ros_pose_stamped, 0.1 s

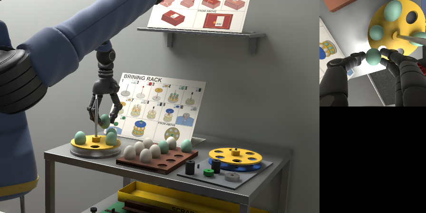R 618 289 910, 1 0 -100, -100 -6 -1, 37, tips 0 -30 177, 15 29 178, -15 30 178. Base. Camera -305 -1405 1358, 56 80 -20, 82 -57 4
pose: {position: {x: 0.6178, y: 0.2887, z: 0.9097}, orientation: {x: -0.729, y: 0.684, z: -0.005, w: 0.005}}
gripper: {position: 0.0371}
thumb: {thumb_x: 0.0000, thumb_y: -0.0303, thumb_z: 0.1766}
index: {index_x: 0.0152, index_y: 0.0288, index_z: 0.1777}
middle: {middle_x: -0.0152, middle_y: 0.0298, middle_z: 0.1782}
base: {forward: 0.0000, left: 0.0000, turn_left: 0.000}

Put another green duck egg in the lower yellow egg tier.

pose: {position: {x: 0.5893, y: 0.2869, z: 0.9089}, orientation: {x: -0.732, y: 0.681, z: -0.001, w: 0.003}}
gripper: {position: 0.0222}
thumb: {thumb_x: 0.0000, thumb_y: -0.0251, thumb_z: 0.1755}
index: {index_x: 0.0152, index_y: 0.0249, index_z: 0.1763}
middle: {middle_x: -0.0152, middle_y: 0.0246, middle_z: 0.1771}
base: {forward: 0.0000, left: -0.0001, turn_left: 0.000}
